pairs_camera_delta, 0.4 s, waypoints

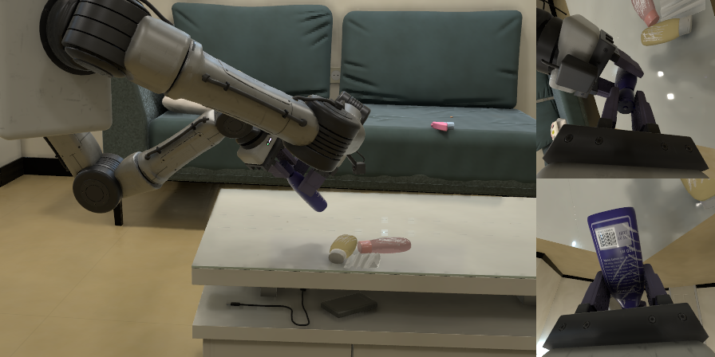R 68 8 1482, -57 82 10, 45 41 -79, 51. L 31 -26 1445, 55 57 61, -45 82 -36, 22. Base. Camera 509, 2 -97 -24

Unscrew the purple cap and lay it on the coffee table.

R: position x=+0 y=+0 z=+0 rotation rx=-0.1 ry=+0.0 rz=-0.5 grip=-10 | L: position x=-4 y=-5 z=-6 rotation rx=-0.1 ry=+0.1 rz=-0.1 grip=-22
